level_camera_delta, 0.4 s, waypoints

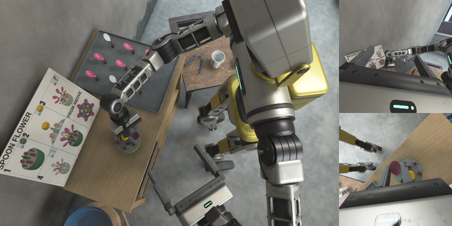R -137 955 201, 27 90 -33, -78 1 -63, 27. L 17 535 52, -53 17 83, 84 19 50, 110. Base. Camera 1113, 0 96 30, 100 0 0

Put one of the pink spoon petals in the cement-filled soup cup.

R503502464500472501473 L500500500500500500500 B500500500
